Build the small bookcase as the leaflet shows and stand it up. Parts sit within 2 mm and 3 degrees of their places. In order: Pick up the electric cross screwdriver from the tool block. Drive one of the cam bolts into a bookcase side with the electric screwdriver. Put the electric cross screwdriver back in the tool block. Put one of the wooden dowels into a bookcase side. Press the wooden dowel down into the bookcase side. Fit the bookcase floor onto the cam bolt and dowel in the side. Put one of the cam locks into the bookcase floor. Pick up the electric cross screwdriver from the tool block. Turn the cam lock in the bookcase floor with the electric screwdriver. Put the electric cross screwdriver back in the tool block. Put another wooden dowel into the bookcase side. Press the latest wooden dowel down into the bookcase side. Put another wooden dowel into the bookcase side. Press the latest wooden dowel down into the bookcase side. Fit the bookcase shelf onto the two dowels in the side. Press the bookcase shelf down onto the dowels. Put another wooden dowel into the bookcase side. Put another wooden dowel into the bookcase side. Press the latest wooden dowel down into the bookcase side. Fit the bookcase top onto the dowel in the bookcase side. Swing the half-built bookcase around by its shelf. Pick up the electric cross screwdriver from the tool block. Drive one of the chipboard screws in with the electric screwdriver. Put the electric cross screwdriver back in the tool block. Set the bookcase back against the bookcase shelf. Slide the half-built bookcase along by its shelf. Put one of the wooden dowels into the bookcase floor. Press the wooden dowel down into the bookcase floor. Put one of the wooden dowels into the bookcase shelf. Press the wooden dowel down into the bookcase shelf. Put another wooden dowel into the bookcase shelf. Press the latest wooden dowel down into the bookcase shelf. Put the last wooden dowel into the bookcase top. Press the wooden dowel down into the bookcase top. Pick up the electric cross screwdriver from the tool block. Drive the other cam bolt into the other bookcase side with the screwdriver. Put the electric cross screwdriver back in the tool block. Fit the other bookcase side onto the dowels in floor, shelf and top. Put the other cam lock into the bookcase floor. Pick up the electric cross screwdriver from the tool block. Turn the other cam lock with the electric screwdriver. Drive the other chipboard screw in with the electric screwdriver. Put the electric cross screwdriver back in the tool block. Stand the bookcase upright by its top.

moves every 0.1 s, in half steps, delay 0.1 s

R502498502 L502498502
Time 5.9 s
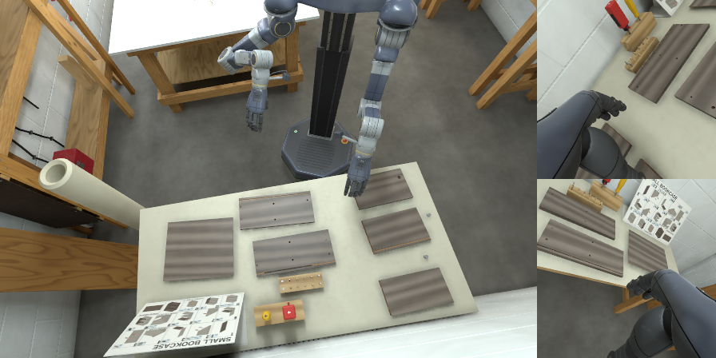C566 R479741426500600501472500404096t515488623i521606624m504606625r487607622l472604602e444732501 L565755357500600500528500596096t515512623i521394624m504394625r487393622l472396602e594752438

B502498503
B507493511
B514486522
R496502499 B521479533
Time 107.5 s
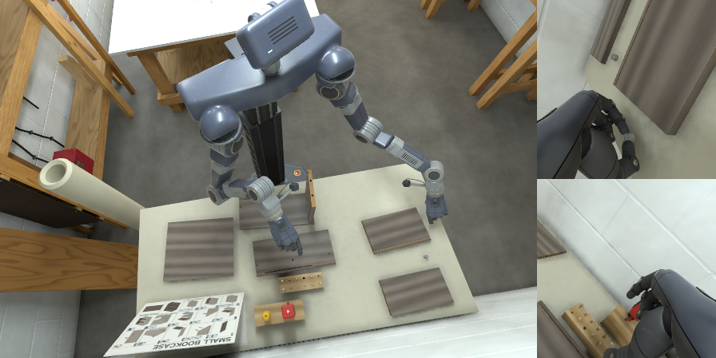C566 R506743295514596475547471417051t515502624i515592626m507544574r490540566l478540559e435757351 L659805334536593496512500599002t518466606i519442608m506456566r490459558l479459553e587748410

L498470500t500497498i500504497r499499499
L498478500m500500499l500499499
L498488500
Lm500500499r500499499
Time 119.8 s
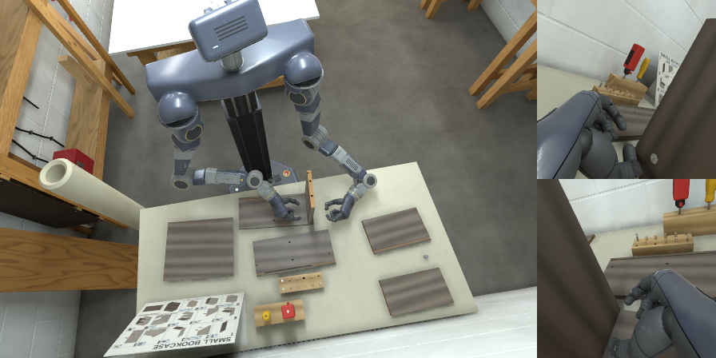C566 R513791338576564504505500400032t515514624i515579625m507544574r490540566l478540559e395755368 L542794335407534485496529596010t517471606i518435608m506457574r490460566l479461559e534760411

hold
Lt501503504i499496505m500500504r500500501
Lt501513514i498484515m499495523r500504511l500501504
Lt501527518i500470517m497472544r498489540l500499526
Lt498535512i502466509m497448544r495456553l497476546
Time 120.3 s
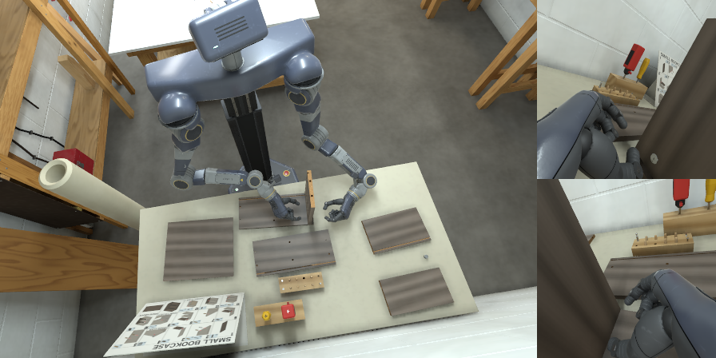C566 R513791338576564504505500400032t515514624i515579625m507544574r490540566l478540559e395755368 L542794335407534485496529596035t519484620i516417624m505451599r490463582l480463567e534760411

Lt498528503i505478501m498448526r497432540l492442540
Lt497515498i504490498m501463507r500452517l492437516
Lm501482500r501476500l496459496
Lr501490498l500486495
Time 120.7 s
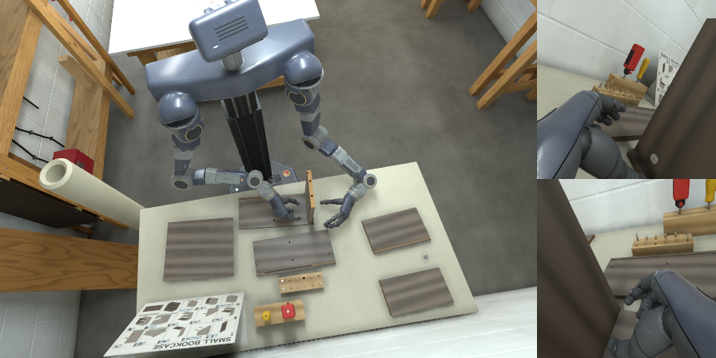C566 R513791338576564504505500400032t515514624i515579625m507544574r490540566l478540559e395755368 L542794335407534485496529596096t515511623i520395624m504396626r488401623l472401605e534760411

Lt500501500l501496498
Lr500495499l500497499
hold
hold
R480482489495500509500 L494486483503498490500t500490501i500504501m500505500r500505500l500504502
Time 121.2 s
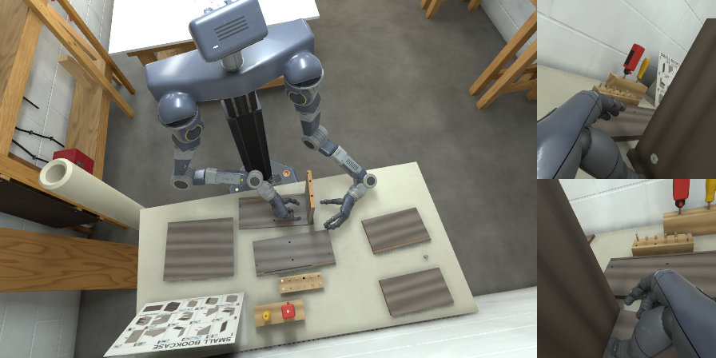C566 R513791338576564504505500400032t515514624i515579625m507544574r490540566l478540559e395755368 L542794335407534485496529596096t515512623i521394624m504394625r488393621l472397603e534760411

R458462473490498517500 L489470463507494479500t500483501i500512501m500512500r500512500l500510505
R443448463487496522500 L483458448510492472500t500484501i500513501m500512500r500512500l500510505
R434440458485496526500 L481454436512490468500t499489500i500511500m500512500r500512500l500510503
R432436457486496528500 L488450425512490466500t499498500m500506500r500506500l500502501
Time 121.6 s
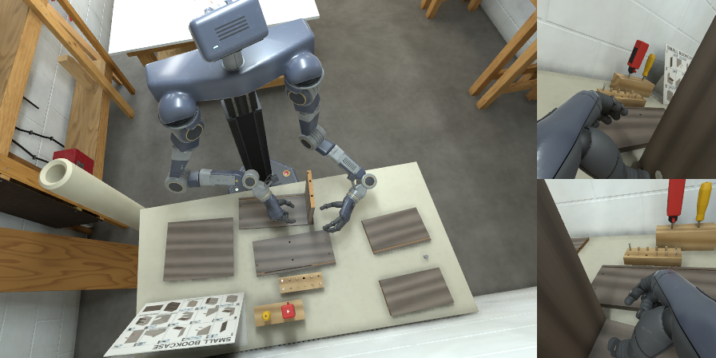C566 R503783331567574499507493400032t515514624i515579625m507544574r490540566l478540559e388750360 L540788326415550484496524597075t516496624i521407626m504405625r488405621l472407608e531760412

R432438457486496528500 L493450416512490466500t500493500i500502500m500501500r500506500l500502501e528494484
R434438456484496530500 L500452407510490466500t500498500i501502500m500503500l500502500
R433438454484496530500 L501454405510490466500t500497500i500501500m500501500r500504500
R431438455484496528500 L495454406511488464500t500493500i500504500m500503500
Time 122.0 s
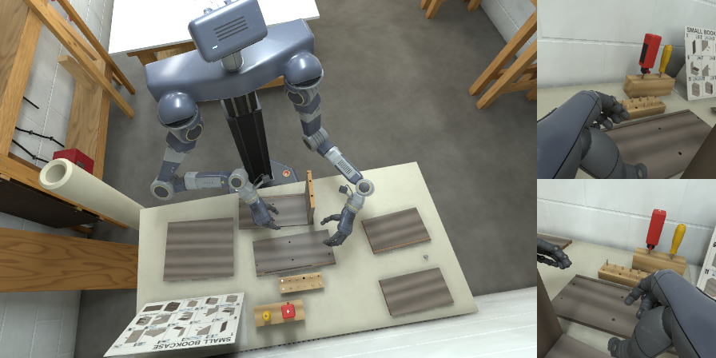C566 R488769321549587492513484402032t515514624i515579625m507544574r490540566l478540559e380741351 L540779307432571484494517598065t515491624i521411626m504410625r488412621l472412609e539758405

R432438457484496528500 L488452413511488464500t500499500i500500499m500501500
R432438457484496530500e468440460 L481452422512490466500t500496500i500502500m500502500
R432438457486496530500e467432462 L477454430512490466500t500505500i500501500m500503500
R434440456486496528500e466430470 L472456441511490464500t500504500
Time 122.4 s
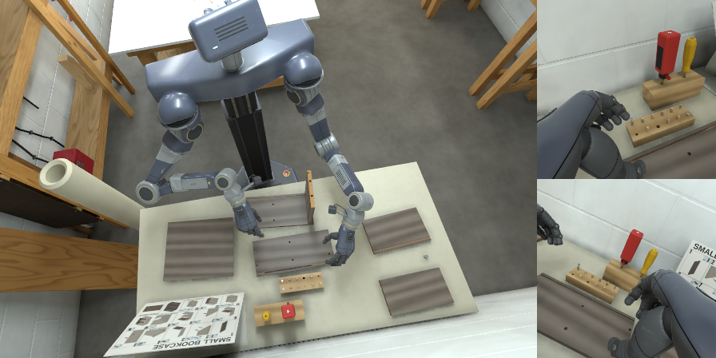C566 R472756310529594483520476405032t515514624i515579625m507544574r490540566l478540559e373727343 L538769288454588487490510599060t515487624i521413625m504412625r488414621l472413609e547751391

R436442458483496526500e465432480 L469454452511488464500
R445450465487498524500 L469454464511488464500
R458462473490498517500 L468454472511490464500
R478480487493498509500 L469456468512490466500
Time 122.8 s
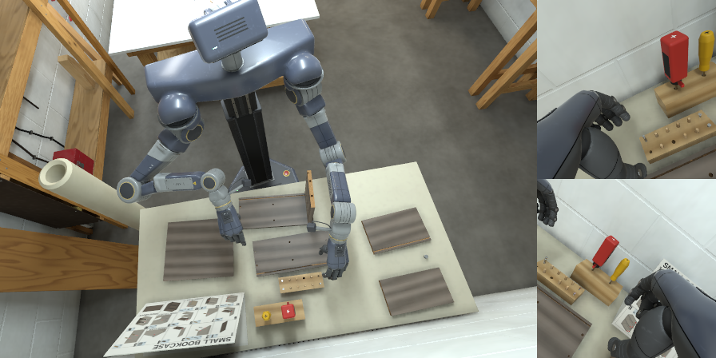C566 R458745301511596474527472408032t515514624i515579625m507544574r490540566l478540559e366715341 L532760278481598492484505599062t515491624i521414625m504414625r488414621l472413609e549742376

L474456459512490466500
R500498502 L479458448512490466500
L480458440512490466500
L483464446508492471500
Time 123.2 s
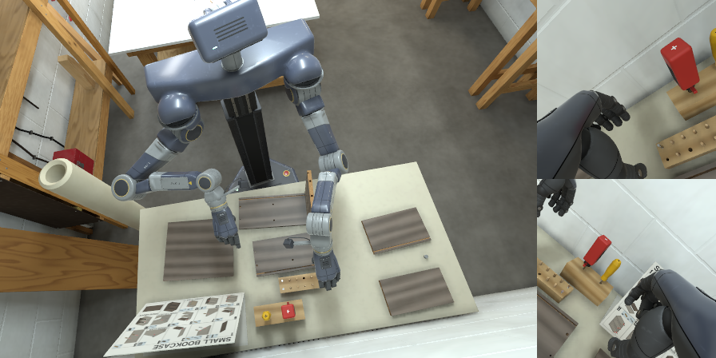C566 R456743300509596472529471409032t515514624i515579625m507544574r490540566l478540559e365714341 L527750267506600501477501597062t515491624i521414625m504414625r488414622l472413609e543727358

L489472461507494477500
L496484482
L499492496
hold
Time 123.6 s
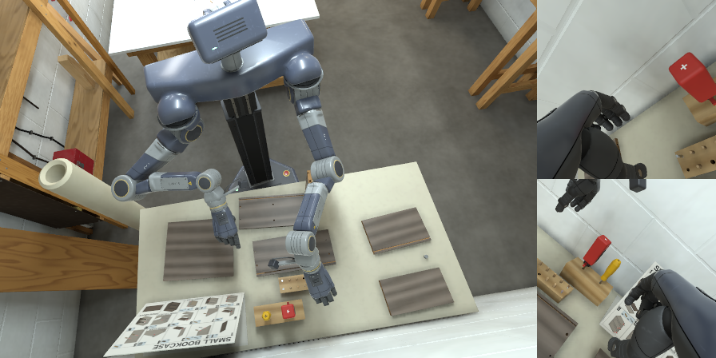C566 R456743300509596472529471409032t515514624i515579625m507544574r490540566l478540559e365714341 L525745260520598506474499596062t515491624i521414625m504414625r488414622l472412609e538719352

hold
R500500502
hold
L501500504
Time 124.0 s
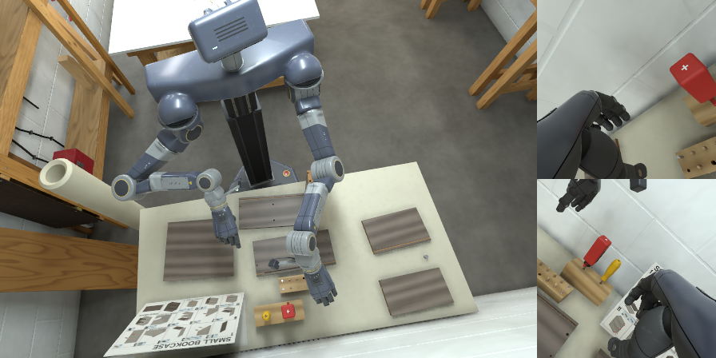C566 R456743300509596472529471409032t515514624i515579625m507544574r490540566l478540559e365714341 L526745260520598506474500597062t515491624i521414625m504414625r488414621l472412609e538719352

L503500506
hold
hold
hold
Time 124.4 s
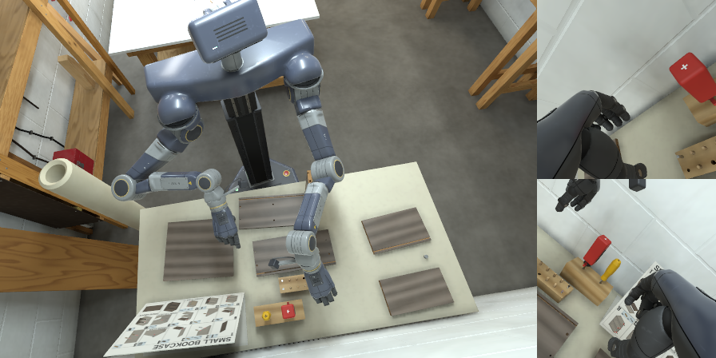C566 R456743300509596472529471409032t515514624i515579625m507544574r490540566l478540559e365714341 L526746260520598506474500597062t515491624i521414625m504414625r488414621l472413609e538719352

B501499499
B507494489
B518485473
B527477460
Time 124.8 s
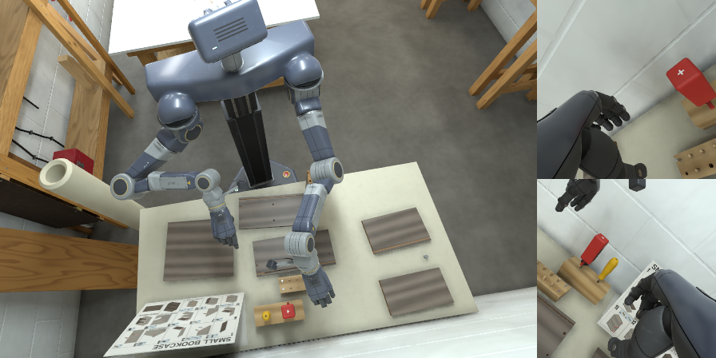C566 R451742298508595471525470408032t515514624i515579625m507544574r490540566l478540559e361714341 L519745255519598504477500597062t515491624i521414625m504414625r488414622l472413609e534719345

R490504489502500500500 B528476459
R491504493 B520482470
hold
hold
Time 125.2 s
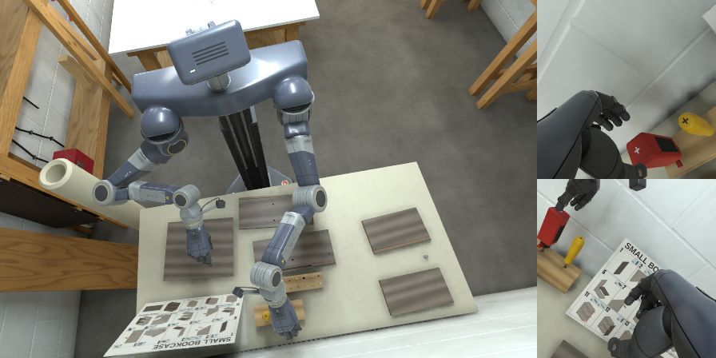C566 R432745285506596473517472405032t515514624i515579625m507544574r490540566l478540559e349714339 L496747236521598504486499599062t515491624i521414625m504414625r488414621l472412609e522719328

hold
hold
hold
hold
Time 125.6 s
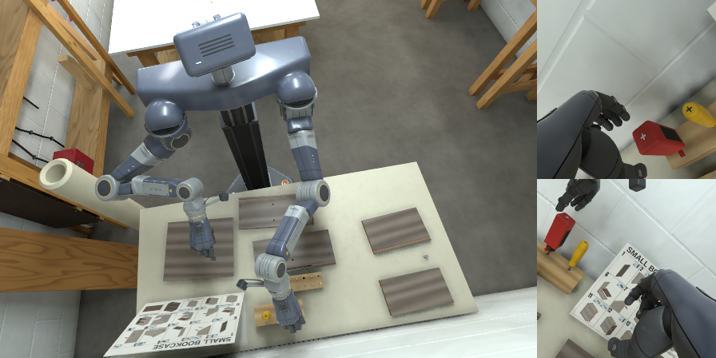C566 R436743289505596471518471406032t515514624i515579625m507544574r490540566l478540559e350714340 L500745241520598503486500599062t515491624i521414625m504414625r488414621l472412609e523719330

hold
hold
hold
hold
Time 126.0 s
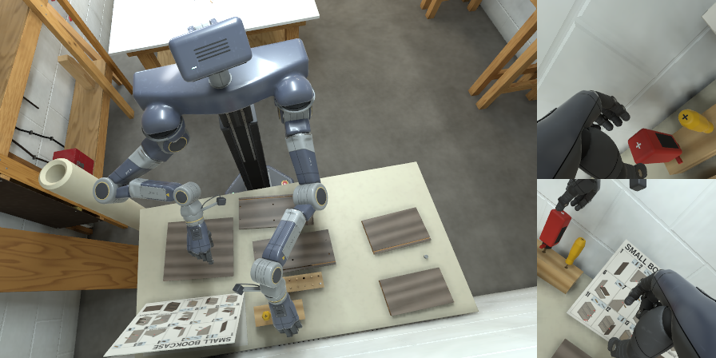C566 R434743288505596472517471406032t515514624i515579625m507544574r490540566l478540559e350714340 L499745240520598503486500599062t515491624i521414625m504414625r488414621l472412609e523719329

hold
L498500500e511484494
Le523474493
Le525472493
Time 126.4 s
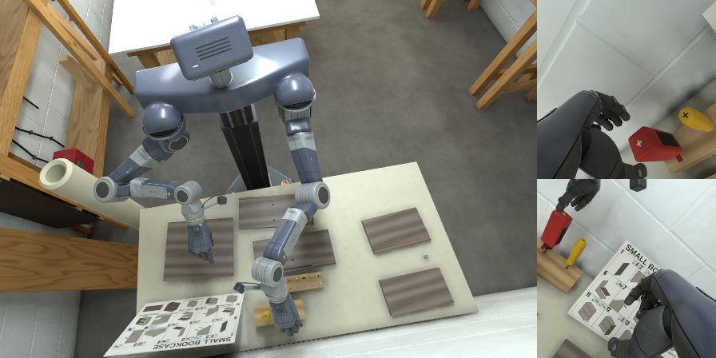C566 R434743288505596472517471406032t515514624i515579625m507544574r490540566l478540559e350714340 L499746240520598503486500599062t515491624i521414625m504414625r488414621l472412609e526716329

Le523472493
Le521470493
hold
hold
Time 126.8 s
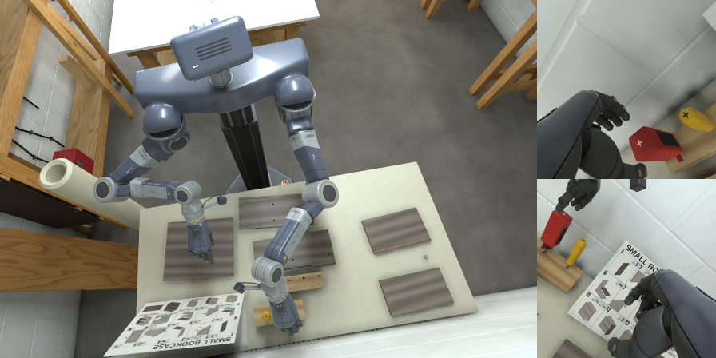C566 R435743288505596472517471406032t515514624i515579625m507544574r490540566l478540559e350714340 L499745240520598503486500599062t515491624i521414625m504414625r488414621l472412609e530711328

L500504502e502494498
L504522501500498500500
R500498502 L510542501
L508556501500498500500
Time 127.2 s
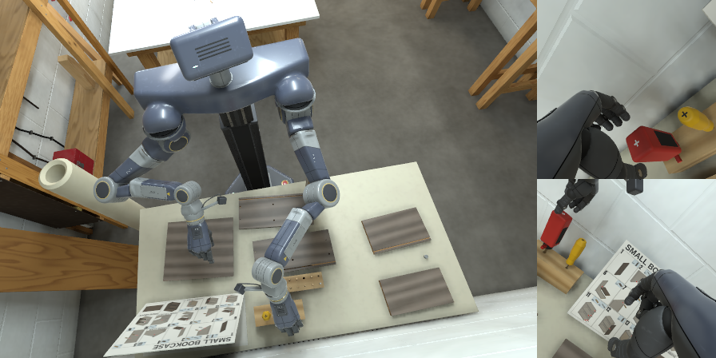C566 R434743288505596472517471406032t515514624i515579625m507544574r490540566l478540559e350714340 L499750240520598503485500599062t515491624i521414625m504414625r488414621l472412609e530713328

L506562501
L502564502
L501562504
L501556504
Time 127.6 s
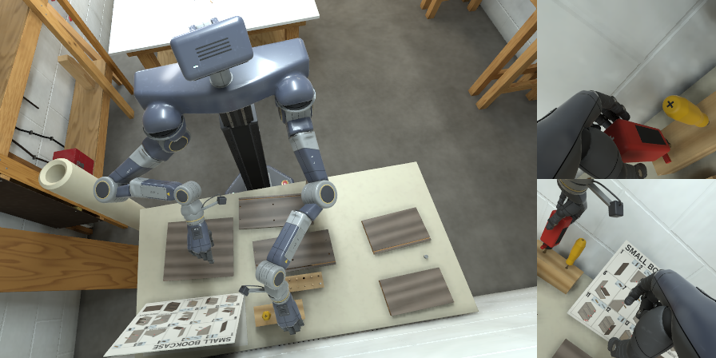C566 R434743288505596472517471406032t515514624i515579625m507544574r490540566l478540559e350714340 L500764239520598504484499599062t515491624i521414625m504414625r488414621l472412609e529719330

L501546504
L501526504
hold
hold
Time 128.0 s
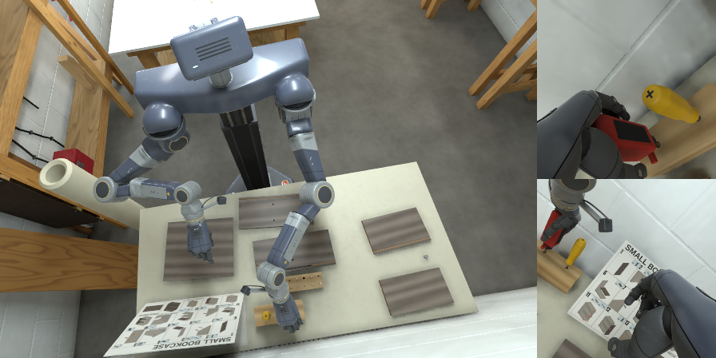C566 R434743288505596472517471406032t515514624i515579625m507544574r490540566l478540559e350714340 L500771239520598503485500599062t515491624i521414625m504414625r488414621l472412609e528721331

hold
hold
Li500505500m500505500r500505500l500506500
hold
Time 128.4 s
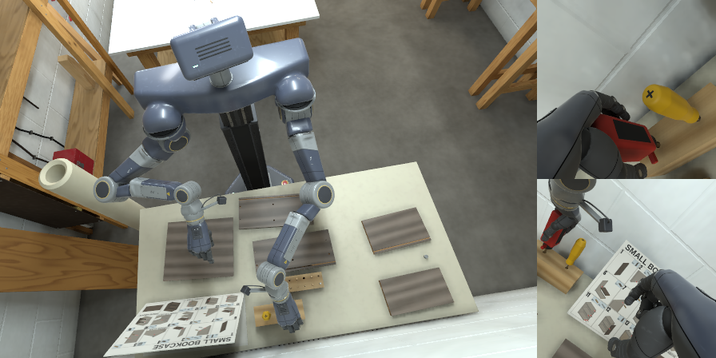C566 R434743288505596472517471406032t515514624i515579625m507544574r490540566l478540559e350714340 L500771239520598503484500599061t515491624i521415625m504415625r488415622l472414609e528721331

Li500505500m500505500r500505500l500506500
Li500505500m500505500r500505500l500506500
Li500505500m500505500r500505500l500506500
Li500505500m500505500r500505500l500506500
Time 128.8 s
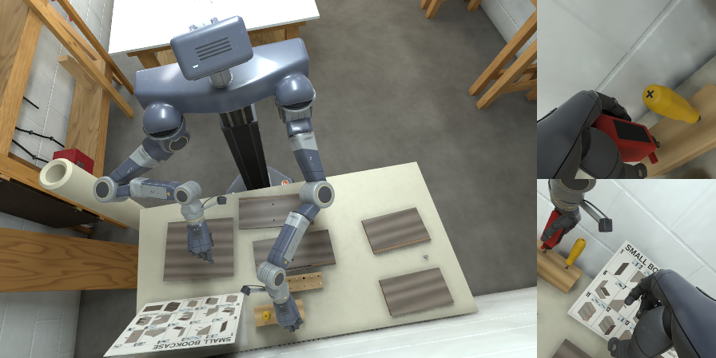C566 R434743288505596472517471406032t515514624i515579625m507544574r490540566l478540559e350714340 L500771239520598503484500599054t515492624i521422625m504422625r488422622l472423609e528721331

Li500505500m500505500r500505500l500506500
Li500505500m500505500r500505500l500506500
Li500505500m500505500r500505500l500506500
Lt501484499i500507499m500503499r500504500l500501500
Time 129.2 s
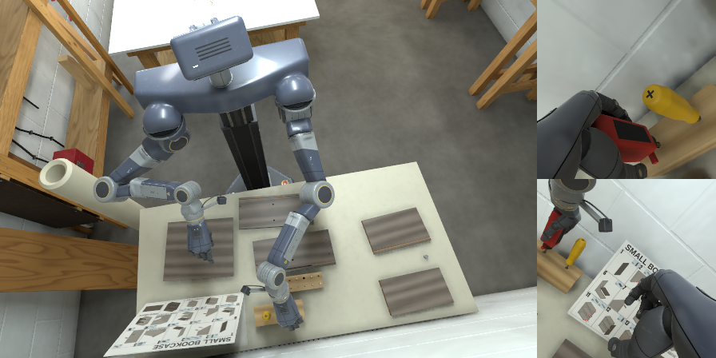C566 R434743288505596472517471406032t515514624i515579625m507544574r490540566l478540559e350714340 L500771239520598503484500599050t515492624i521426626m504427626r488428622l472430609e528721331

Lt503462492i500517496m500508497
Lt505447480i499528490m500514494
Lt504455481i499531489m501517494r500509498
Lt505453478i499535487m501522493l500503500
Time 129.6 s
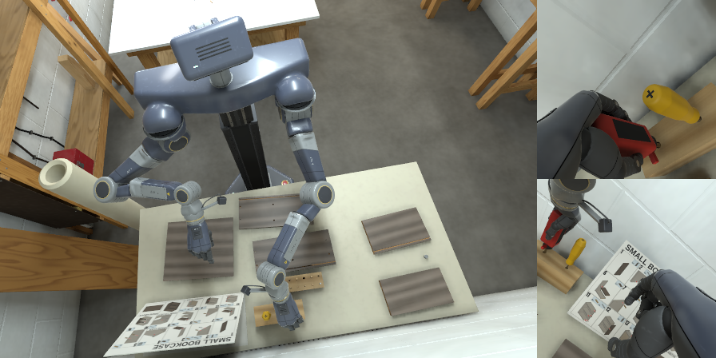C566 R434743288505596472517471406032t515514624i515579625m507544574r490540566l478540559e350714340 L500771239520598503485500599035t516478623i519427625m504428625r488431622l472430609e528721331

Lt504453478l500505500
Li499536486r501508498
Lt505452477m499523491r501507498
hold
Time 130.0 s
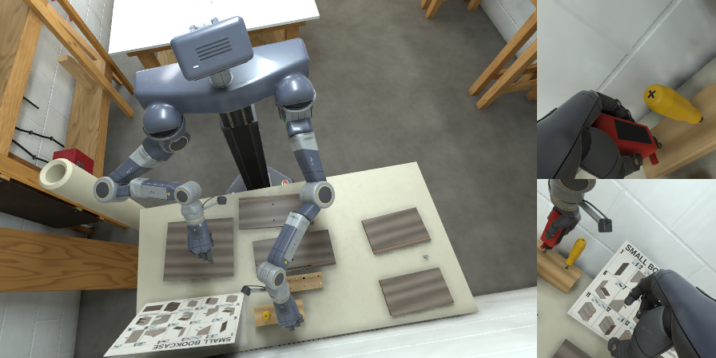C566 R434743288505596472517471406032t515514624i515579625m507544574r490540566l478540559e350714340 L500771239521598503485501599035t515478624i520428625m505428626r487436621l472434609e528721331

hold
hold
hold
hold
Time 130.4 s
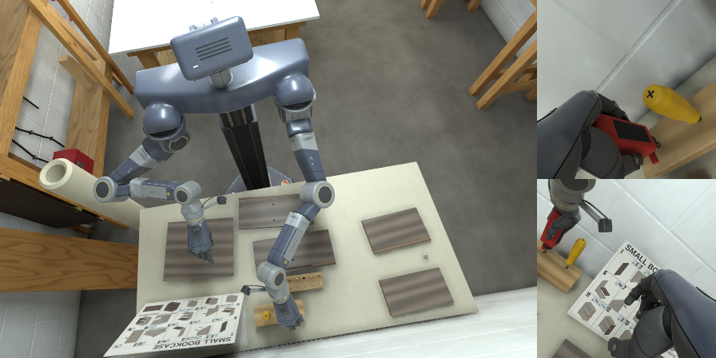C566 R434743288505596472517471406032t515514624i515579625m507544574r490540566l478540559e350714340 L500771239520598503485500599035t516478624i519428625m503428626r486437621l472434609e528721331

hold
hold
Lt504453477i501536485r502504499
hold
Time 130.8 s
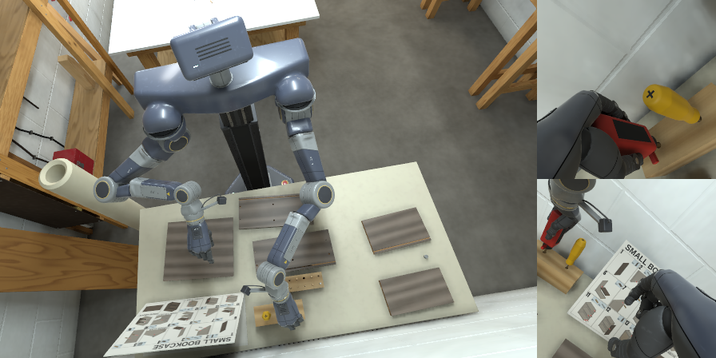C566 R434743288505596472517471406032t515514624i515579625m507544574r490540566l478540559e350714340 L500771239520598503485500599035t516478624i520428625m503428626r486437621l472434609e528721331

hold
hold
hold
hold
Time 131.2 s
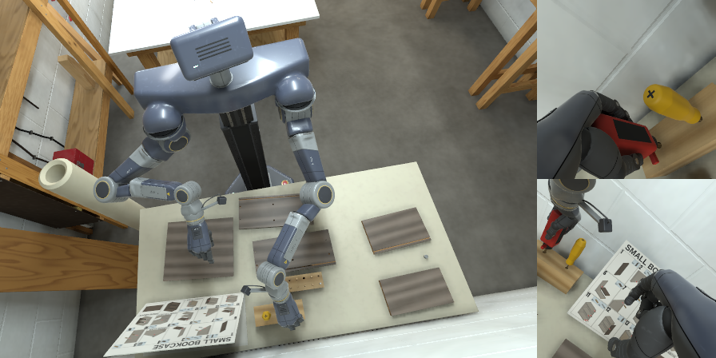C566 R434743288505596472517471406032t515514624i515579625m507544574r490540566l478540559e350714340 L500771239521598503484501599035t516478624i522428626m503428626r486437621l472434609e528721331

hold
Lt503453477r502505499
hold
hold
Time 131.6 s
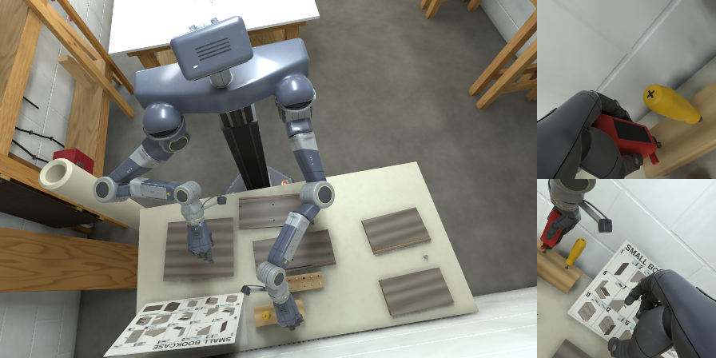C566 R434743288505596472517471406032t515514624i515579625m507544574r490540566l478540559e350714340 L500771239521598503485501599035t515479624i522428626m503428626r487437621l472434609e528721331

hold
hold
hold
hold
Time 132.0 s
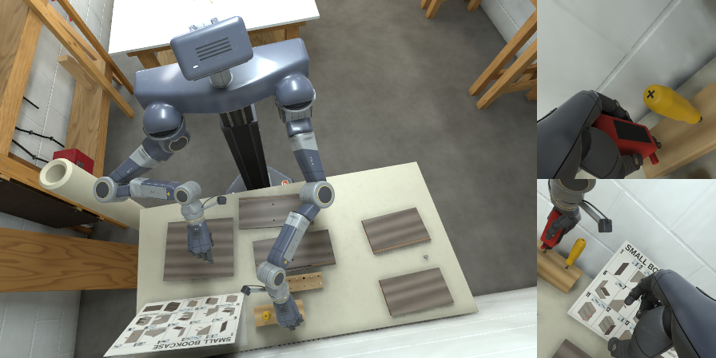C566 R434743288505596472517471406032t515514624i515579625m507544574r490540566l478540559e350714340 L500771239521598503484501599035t515479624i522428626m503428626r487437621l472434609e528721331

hold
hold
hold
hold
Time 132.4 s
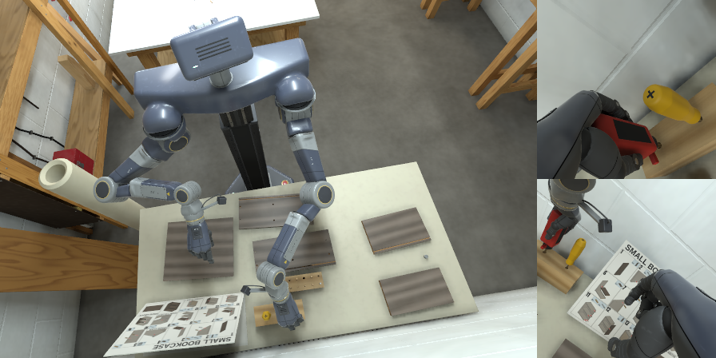C566 R434743288505596472517471406032t515514624i515579625m507544574r490540566l478540559e350714340 L500771239521598503485501599035t515479624i522428626m503428626r487437621l472434609e528721331

hold
hold
L501480504
L501456504
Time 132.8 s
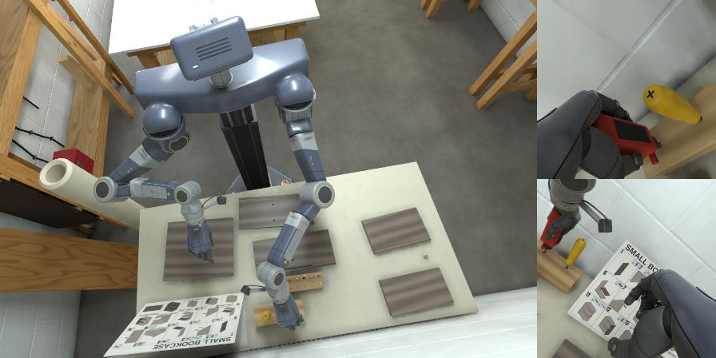C566 R434743288505596472517471406032t515514624i515579625m507544574r490540566l478540559e350714340 L500770239521598503484500599035t515479624i522429626m503429626r487437621l472434609e528721331

L500438502e509470489
L501434504
L501434504
L501436504
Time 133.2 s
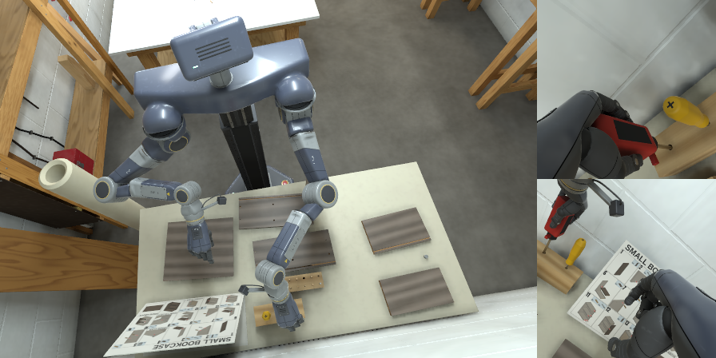C566 R434743288505596472517471406032t515514624i515579625m507544574r490540566l478540559e350714340 L500757239520598503484500599035t515479624i522429626m503429626r487437621l472434609e530715329

L501442504
L502446502
L502452502
L500456502
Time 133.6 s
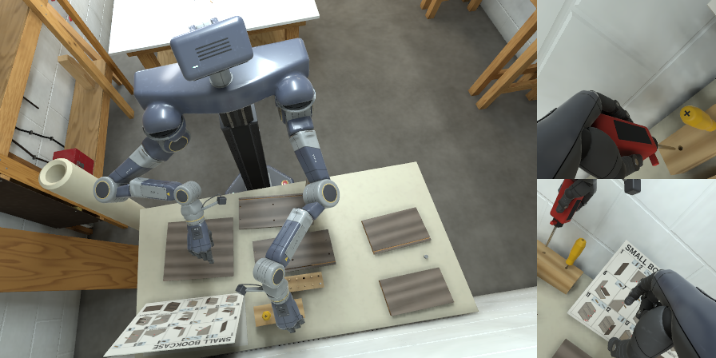C566 R434743288505596472517471406032t515514624i515579625m507544574r490540566l478540559e350714340 L500746239520598503484500599035t515479624i522429626m503429626r487437621l472434609e530711328

L501472504
hold
hold
hold
B498501498
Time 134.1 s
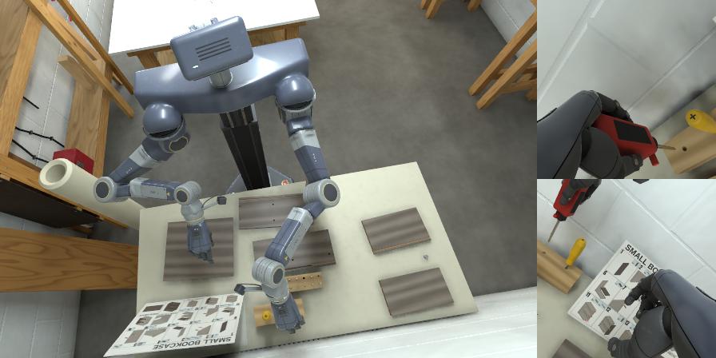C566 R434743288505596472517471406032t515514624i515579625m507544574r490540566l478540559e350714340 L500743239520598504484500599035t515479624i522429626m503429626r487437621l472434609e530710327

B493506494
Lt503452477m501523490 B486514487
B478522481
B471529475
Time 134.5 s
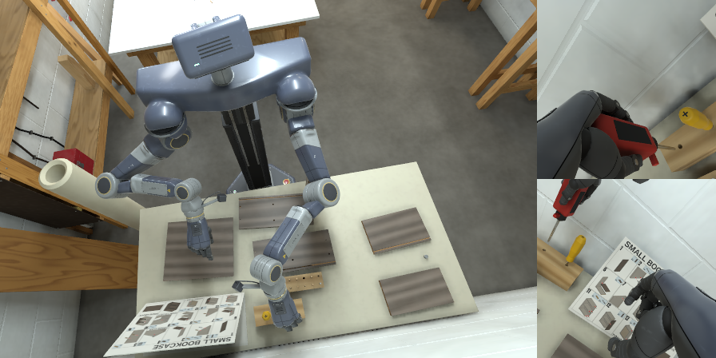C566 R434744294504596472514471405032t515514624i515579625m507544574r490540566l478540559e352714350 L498743244521598503488499599035t514479624i522430626m504429626r487437621l472434609e532710331

B465534470
B460539465
B456543462
B454545460
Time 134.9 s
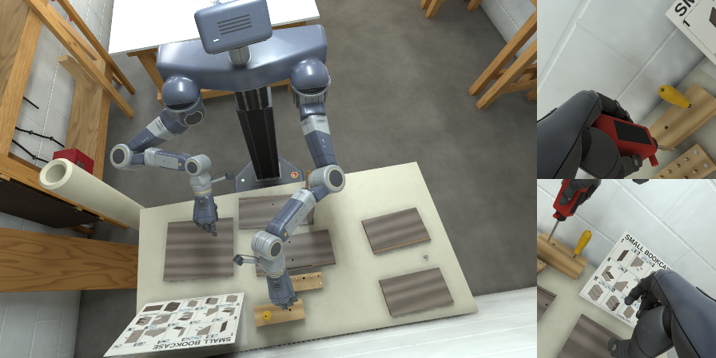C566 R437743318501596471504471404032t515514624i515579625m507544574r490540566l478540559e360714381 L495743261521598501498500600035t514479624i522430626m504429626r487437621l472434609e538710343

B454546459
B454547458
B454547459
B456544462
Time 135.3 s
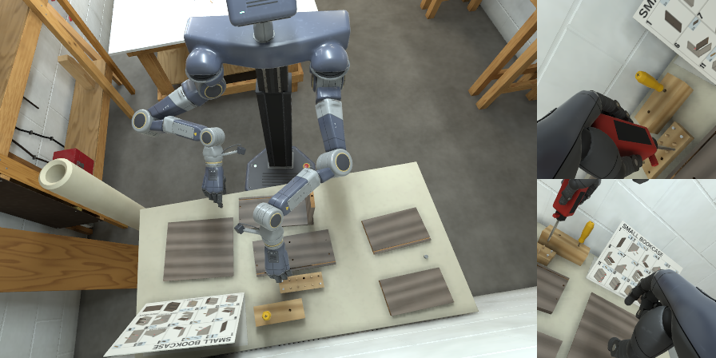C566 R443743344498596471492471405032t515514624i515579625m507544574r490540566l478540559e375714417 L494743280521598498511500599035t514479624i522430626m504429626r487437621l472434609e546710357

B460540465
B465535468
B470529473
Lt505451478i498535485r502506498 B476523479
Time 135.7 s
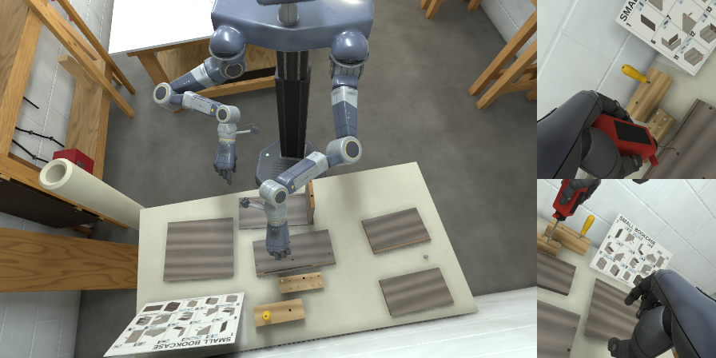C566 R450743364495596471483471406032t515514624i515579625m507544574r490540566l478540559e389714443 L495742296520598496521500598035t514480624i522430626m504429626r487437621l472434609e553709367

B483516486
B491509492
hold
hold
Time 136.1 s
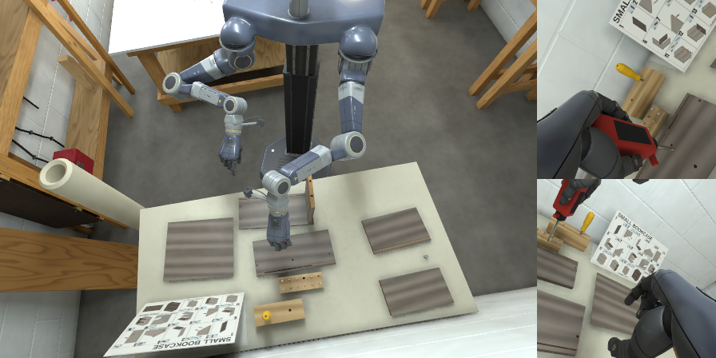C566 R453743370494596472480471406032t515514624i515579625m507544574r490540566l478540559e394714450 L495742300520598495523500597035t514480624i520430625m504429626r487438621l472434609e556709370

hold
hold
hold
hold
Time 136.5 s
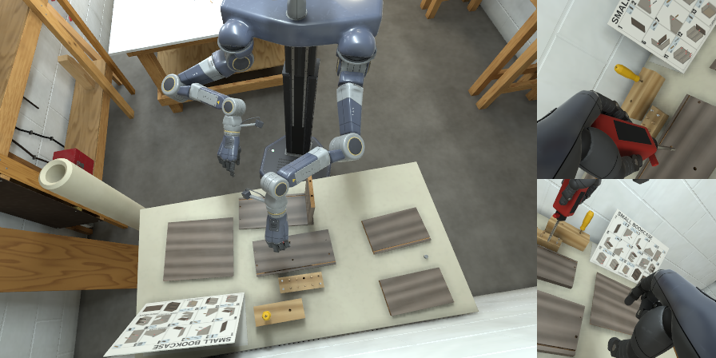C566 R452743370494596472480471406032t515514624i515579625m507544574r490540566l478540559e394714450 L494743300520598496523500597035t514480624i520430625m504429626r487438621l472434609e556710369

hold
hold
hold
hold
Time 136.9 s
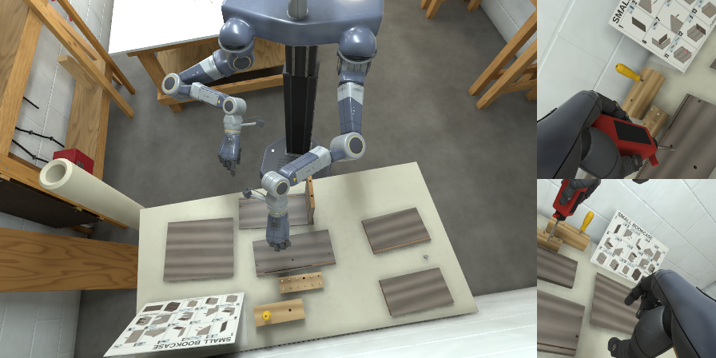C566 R452743370494596472480471406032t515514624i515579625m507544574r490540566l478540559e394714450 L495743300520598496523500597035t514480624i520430625m504429626r487438621l472434609e556710370

R522504485501496492500 L533504506499500510500
R546510468504492481500 L568514511499500522500
R564518451507490475500 L596524511500500532500
R575524444506488471500e526524450 L609526512499500536500
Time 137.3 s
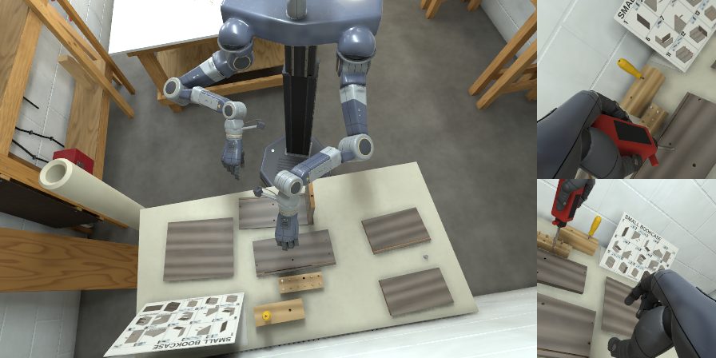C566 R461746363507596475481476405032t515514624i515579625m507544574r490540566l478540559e397718444 L506746301506600495523503597035t514480624i520430625m504429626r487438621l472434609e571720373

R577534443506488471500e530526452 L612528511499498538500
R576540448506490471500e536530453 L607526514499500538500
R574544450504490473500e539532457 L605526516499500536500e574564583
R574546450505490475500e541532458 L607526516499500536500e558556585
